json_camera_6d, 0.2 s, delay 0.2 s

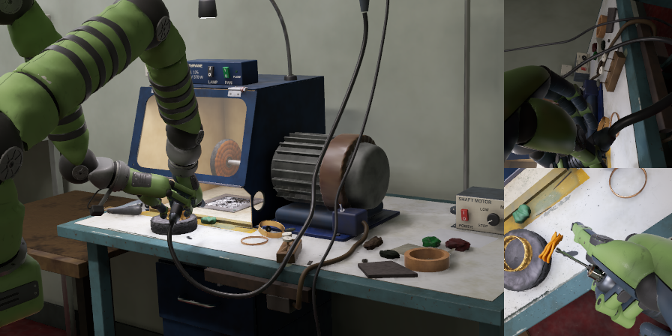R -210 98 1931, -66 52 54, 72 63 29, 0, tips 73 112 91, 22 34 57, 5 35 55. L -172 96 1847, 37 48 79, -93 18 32, 42, tips 15 -12 147, 23 -69 144, 6 -70 144. Camera 565, -4 -98 -20
{"right": {"position": [-0.210, 0.098, 1.931], "rotation": [0.190, -0.581, 0.791, 0.724, 0.627, 0.287], "gripper": 0.000, "thumb": [0.073, 0.112, 0.091], "index": [0.022, 0.034, 0.057], "middle": [0.005, 0.035, 0.055]}, "left": {"position": [-0.172, 0.096, 1.847], "rotation": [-0.008, 0.856, -0.517, -0.931, 0.183, 0.317], "gripper": 0.042, "thumb": [0.015, -0.012, 0.147], "index": [0.023, -0.069, 0.144], "middle": [0.006, -0.070, 0.144]}}

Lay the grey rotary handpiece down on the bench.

{"right": {"position": [-0.210, 0.098, 1.931], "rotation": [0.189, -0.579, 0.793, 0.726, 0.626, 0.284], "gripper": 0.000, "thumb": [0.073, 0.112, 0.091], "index": [0.022, 0.042, 0.056], "middle": [0.005, 0.037, 0.053]}, "left": {"position": [-0.171, 0.097, 1.849], "rotation": [-0.017, 0.856, -0.516, -0.936, 0.169, 0.310], "gripper": 0.037, "thumb": [0.015, -0.015, 0.147], "index": [0.023, -0.065, 0.144], "middle": [0.006, -0.065, 0.144]}}
